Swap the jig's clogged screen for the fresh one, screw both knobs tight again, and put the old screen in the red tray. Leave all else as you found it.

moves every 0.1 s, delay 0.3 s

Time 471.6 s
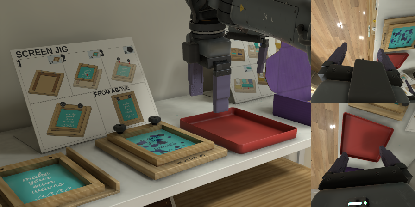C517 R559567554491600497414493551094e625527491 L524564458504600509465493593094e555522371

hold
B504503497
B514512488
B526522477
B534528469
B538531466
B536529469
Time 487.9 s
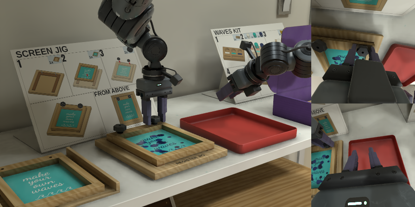C517 R549588561453562563580500560034e654519541 L497606555500600500589500546041e483521484

L500500500500554500500
L500499500500554500500
L500499500500555501500
L500500500500555501500
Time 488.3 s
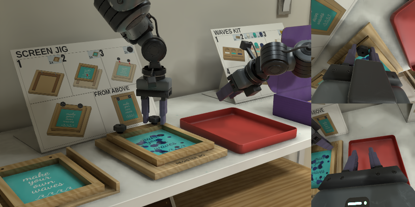C517 R549588561453562563580500560034e654519541 L497606554500600500597500474041e481517486

L500500500499554500500
L500500500499554500500
L500500501500554500500
L500500500500554500500
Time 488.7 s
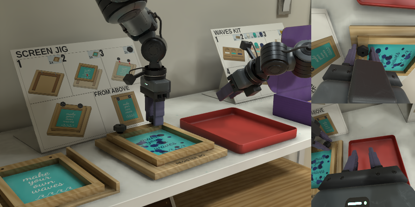C517 R549588561453562563580500560034e654519541 L497606554499600500535500406041e479513488

L500499500500555500500e496486506
L500500500500555500500
L500500500500554500500
L501500500500554500500
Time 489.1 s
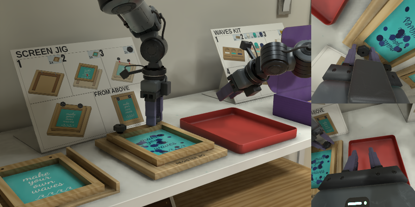C517 R549588561453562563580500560034e654519541 L497606555499600500453500412041e478509490

L500499501500554500500
L500500500500554500500
L500500500500554500500
L500500500499554500500
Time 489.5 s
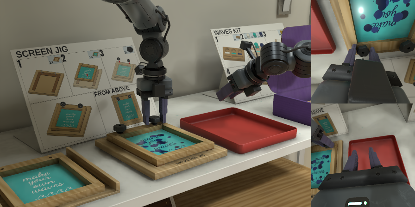C517 R549588561453562563580500560034e654519541 L497606555499600500406500467041e477503493

L500500500499555500500
L500500500500554500500
L500499500500554500500
L500499500500554500500
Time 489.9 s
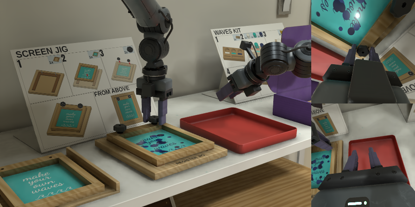C517 R549588561453562563580500560034e654519541 L497606555500600500418500557041e478497495

L500500500500554500500
L500500499500554500500
L500500500500553500500
L500500500499544500500
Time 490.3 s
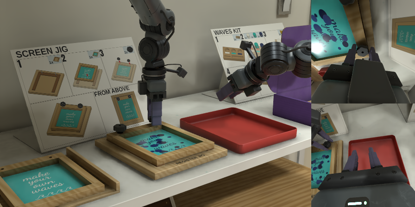C517 R549588561453562563580500560034e654519541 L497606555500600500488500599041e479491498

L501500500499532500460e511487506
L500500500500517500500
L499500500500505500500
L500500500
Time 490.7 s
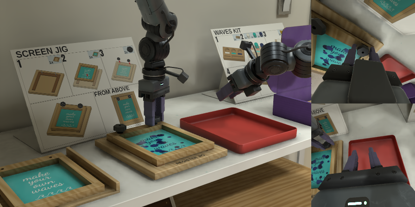C517 R549588561453562563580500560034e654519541 L497606555500600500558500582041e482486501

hold
hold
L500500501500487500500
L500500501500472500500
L500500501500459500500
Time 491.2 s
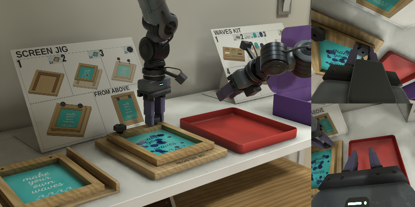C517 R549588561453562563580500560034e654519541 L497606554500600500565500576033e484483502

L500500501501450500500
L500500501501446500500
L500500501501446500500
L500500500501446500500
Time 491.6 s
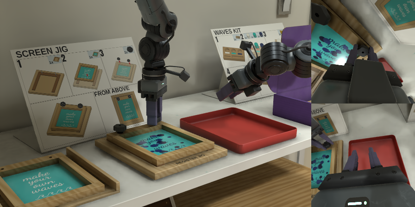C517 R549588561453562563580500560034e654519541 L497606554500600500522500597033e482486500

L500500500501445500500
L500500500501445500500
L500500500501446500500
L500500500501446500500
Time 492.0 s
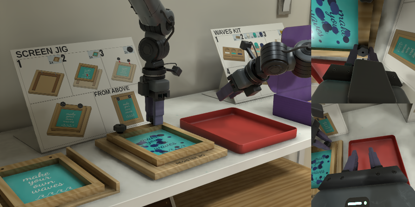C517 R549588561453562563580500560034e654519541 L497606555500600500451500587033e479492498

L500500500501446500500
L500500500500445500500
L500500500500445500500
L500500500500446500500
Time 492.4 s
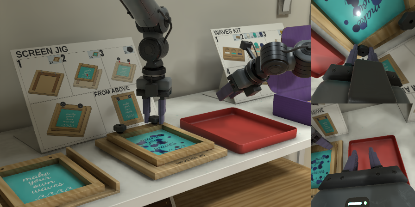C517 R549588561453562563580500560034e654519541 L497606555500600500402500521033e478498495

L500500500500446500500
L500500500500446500500
L501500500500446500500
L501500500500446500500
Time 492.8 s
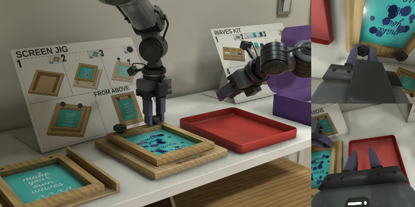C517 R549588561453562563580500560034e654519541 L497606555500600500426500433033e477504492

L501500500500445500500
L501500500500445500500
L501500500500445500500
L501500500500446500500
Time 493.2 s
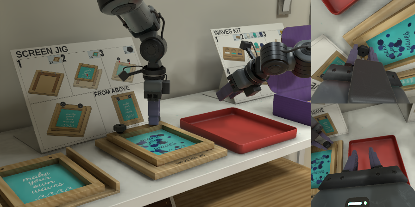C517 R549588561453562563580500560034e654519541 L497606555500600500501500400033e478509490

L500500501500446500500
L500500501500446500500e504506498
L500500501500446500500
L500500501500445500500
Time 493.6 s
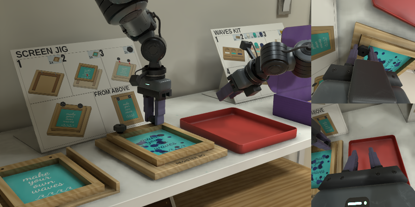C517 R549588561453562563580500560034e654519541 L497606554500600500576500435033e479514487

L500500501500445500500
L500500501501445500500
L500500501501445500500
L500500501501446500500
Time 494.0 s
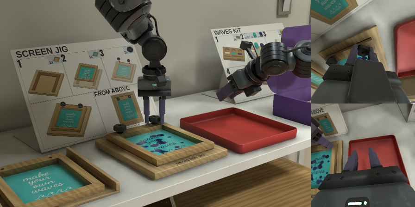C517 R549588561453562563580500560034e654519541 L497606554500600500600500503033e481517486

L500500501501448500500
L500500501501456500500
L500500501500467500510
L500500501500483500508
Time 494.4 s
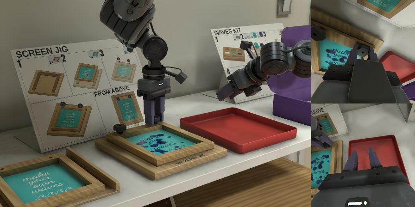C517 R549588561453562563580500560034e654519541 L497606554500600500556500583033e483521484

L500500500501495500500
hold
hold
hold
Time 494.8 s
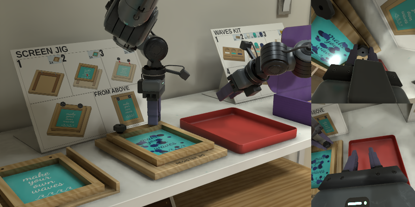C517 R549588561453562563580500560034e654519541 L497606554500600500519500598033e485524482

L500500500500502500500
L500500501500513500500
L500500501500526500500
L500500500500540500500
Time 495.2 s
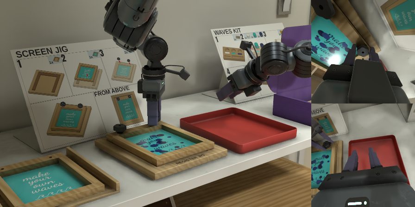C517 R549588561453562563580500560034e654519541 L497606554500600500519500598041e485524482

L500500499500550500500
L500500500500554500500
L500500500500554500500
L500499500500554500500
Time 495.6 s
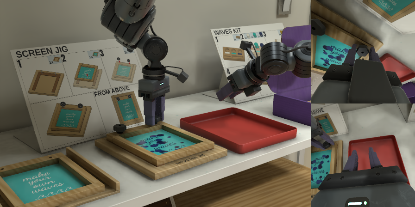C517 R549588561453562563580500560034e654519541 L497606555500600500562500578041e484522483

L500500500500554500500
L500500500500554500500
L500500500500554501500
L500499500500555501500
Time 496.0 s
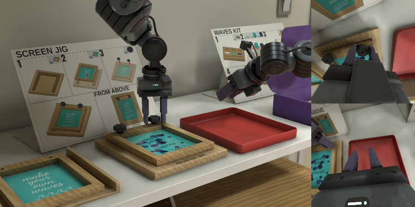C517 R549588561453562563580500560034e654519541 L497606555500600500600500505041e481519485

L500499500499555500500
L500500500499554500500
L500500500500554500500
L500500500500554500500e495488505
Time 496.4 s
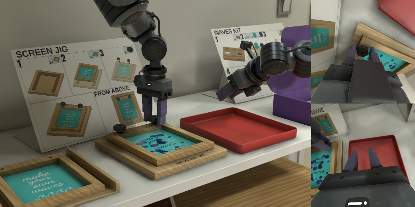C517 R549588561453562563580500560034e654519541 L497606555499600500570501429041e480515487

L499500500500554500500
L500499500500554500500
L500500500500554500500
L500500500500554500500
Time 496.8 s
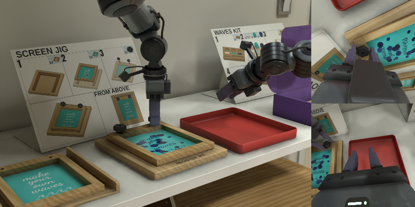C517 R549588561453562563580500560034e654519541 L497606554499600500504500400041e478510489

L500500501500555500500
L500500500500555500500
L501499500500554500500
L500500500500554500500
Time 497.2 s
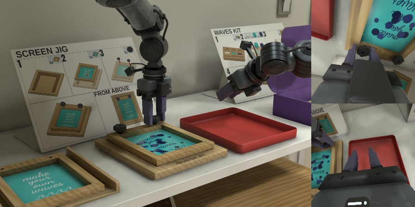C517 R549588561453562563580500560034e654519541 L497606555500600500421500439041e477505491

L500500500500554500500
L500500500500554500500
L500500500500554500500
L500500500500554500500
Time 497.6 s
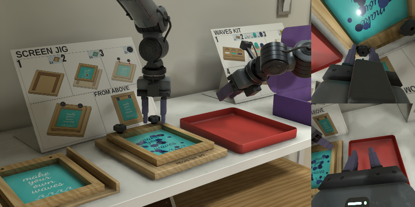C517 R549588561453562563580500560034e654519541 L497606555500600500402500519041e477500494

L500499500500555500500
L500499500500555500500
L500500500500554500500
L500500500500554500500
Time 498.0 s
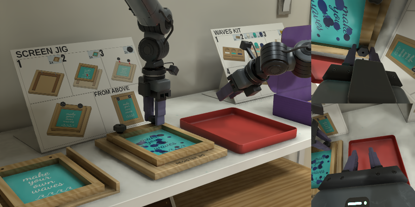C517 R549588561453562563580500560034e654519541 L497606555500600500440500580041e478494496

L500500500500552500500
L500500500500543500500
L500500500500532500460e510487507
L500500500500517500500
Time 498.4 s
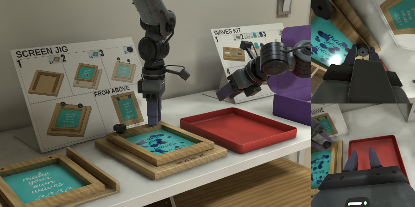C517 R549588561453562563580500560034e654519541 L497606555500600500530500595041e480488499

L500499501500505500500
hold
L500500500500500500500
hold
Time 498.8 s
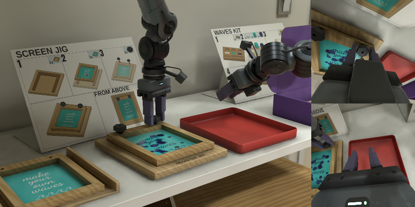C517 R549588561453562563580500560034e654519541 L497606555500600500565500576040e484483502

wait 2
L500500500500487500500
L500500500500472500500
L500500500500460500500
L500500500500450500500
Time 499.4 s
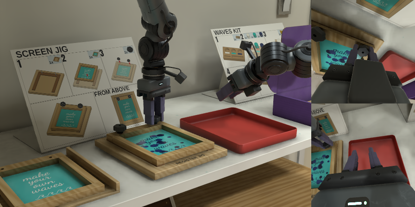C517 R549588561453562563580500560034e654519541 L497606554500600500565500576033e484483502

L500500500500446500500
L500500500500446500500
L501500500500446500500
L501500500500446500500
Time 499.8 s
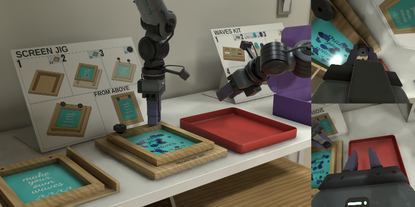C517 R549588561453562563580500560034e654519541 L497606555500600500512500599033e481487500

L501500500500446500500
L500500500500446500500
L500500500500445500500
L501500500500445500500
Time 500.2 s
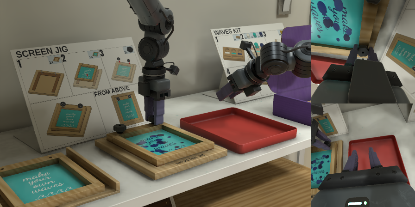C517 R549588561453562563580500560034e654519541 L497606555500600500434500575033e478494497

L501500500500446500500
L501500500500446500500
L501500500500445500500
L501500500500446500500
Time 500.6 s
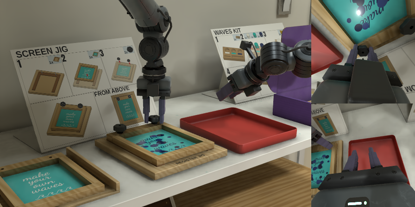C517 R549588561453562563580500560034e654519541 L497606555500600500400500500033e477500494

L501500500501446500500
L500500500501446500500
L500500500500445500500
L500500500500445500500
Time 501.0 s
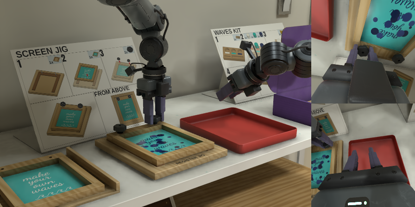C517 R549588561453562563580500560034e654519541 L497606555500600500426500432033e478505492

L501500500501446500500
L501500500500446500500
L500500500500446500500
L500500501501446500500
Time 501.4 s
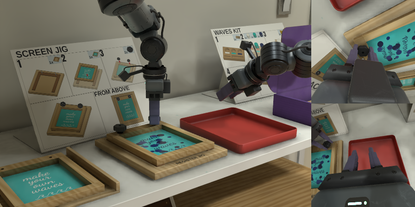C517 R549588561453562563580500560034e654519541 L497606555499600500502500400033e478510489

L500500501500446500500
L500500501500445500500e503506497
L500500501501445500500
L500500501501446500500
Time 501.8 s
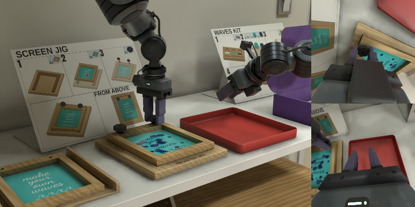C517 R549588561453562563580500560034e654519541 L497605554500600500576500435033e480514487

L500500501500446500500
L500500501500445500500
L500500501500445501500
L500500501500448501500
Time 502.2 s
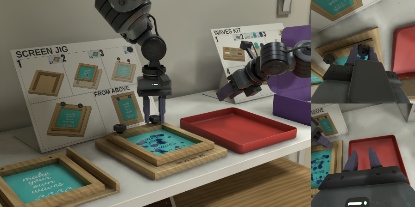C517 R549588561453562563580500560034e654519541 L497605554500600500599500513033e481518485

L500500500500457500500
L500500500500468500510
L500500500500482500508
L500500500500494500500
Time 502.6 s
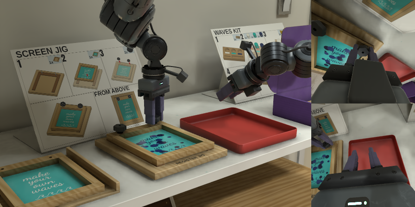C517 R549588561453562563580500560034e654519541 L497605554500600500548500588033e484522483

hold
L500500500500503500500
L500500500500514500500
L500500500500526500500
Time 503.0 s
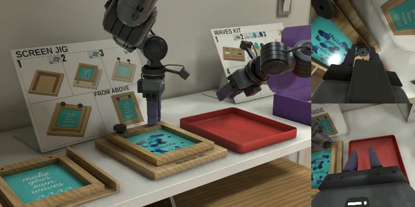C517 R549588561453562563580500560034e654519541 L497605555500600500518500598043e485524482

L500500500500540500500
L500500500500551500500
L500500500500554500500
L500500500500555500500
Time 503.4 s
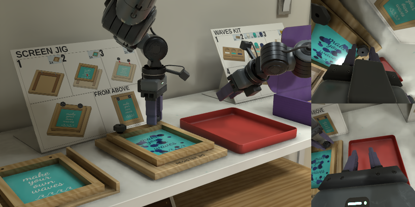C517 R549588561453562563580500560034e654519541 L497605555500600500538500592041e484523483

L500499500500555500500
L500500500500555500500
L500500500500555500500
L500500500500555500500
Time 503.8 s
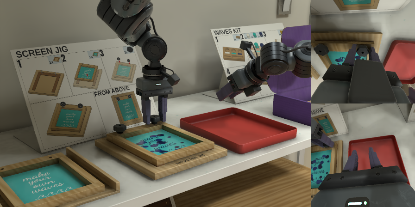C517 R549588561453562563580500560034e654519541 L497606555500600500594500535041e482519485

L500500501500555500500
L500499501500555500500
L500499500500555501500
L500500500500555500500
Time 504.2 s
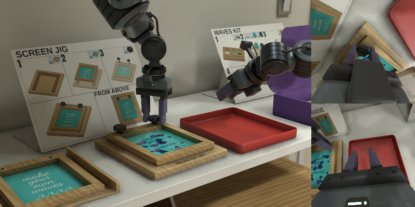C517 R549588561453562563580500560034e654519541 L497606554500600500588500452041e480515486

L500500499500555500500
L500500500500555500500
L500500500500555500500e498486507
L500500501500555500500
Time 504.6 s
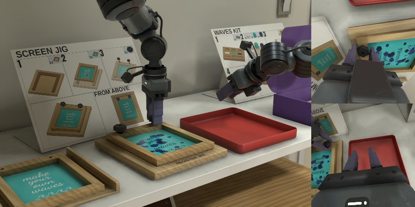C517 R549588561453562563580500560034e654519541 L497606555500600500521500402041e479511489

L499499500500555500500
L500500499500555500500
L500500500500555500500
L501500500500555500500
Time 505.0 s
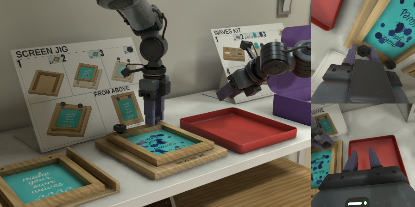C517 R549588561453562563580500560034e654519541 L497605555500600500449500414041e478506491

L501499501500555500500
L500500500500555500500
L500500500500555500500
L500500500500555500500
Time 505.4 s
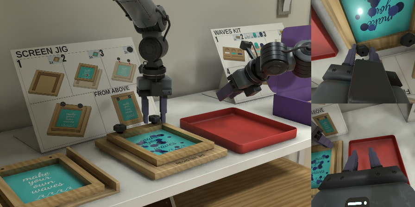C517 R549588561453562563580500560034e653519541 L497605555500600500400500493041e477501493

L500500500500555500500
L500500500500553500500
L500500500500544500500
L500499500500533500460
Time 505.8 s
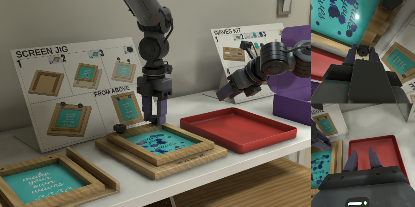C517 R549588561453562563580500560034e653519541 L497606555500600500422500563041e478495496

L500500500500518500500
hold
L500500500
hold
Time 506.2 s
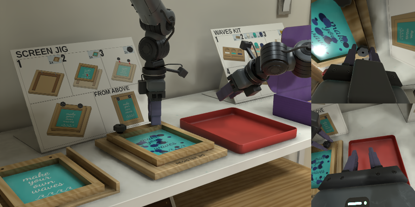C517 R549588561453562563580500560034e653519541 L497605554500600500490500599041e479490498

hold
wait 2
L500500500500487500500
L500500500500472500500
L500500500500459500500
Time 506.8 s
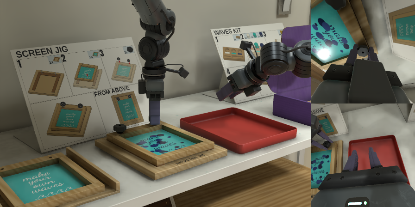C517 R549588561453562563580500560034e653519541 L497605555500600500494500600034e480489499

L500500500500450500500
L500500500500446500500
L500500500500445500500
L500500500500445500500
